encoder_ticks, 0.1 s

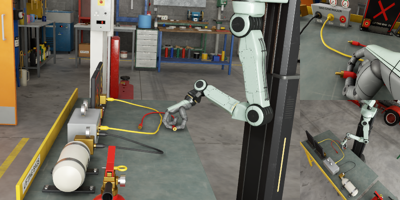R joints 71 -22 128 40 -87 -23, 317 -173 -3, 23 37 -90, 83 -55 -1, 3, tips 22 39 128, 31 69 130, 8 53 84, -13 49 75. Torso joints 636. Base. Camera 1217 1475 632, -41 -88 -25, -91 41 5
2852,1792,3508,2498,1058,1781,3,22,39,128,31,69,130,8,53,84,-13,49,75,636,0,0,2048

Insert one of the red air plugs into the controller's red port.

2833,1795,3547,2474,1044,1839,0,24,56,121,28,54,122,8,53,80,-13,49,73,636,0,0,2048
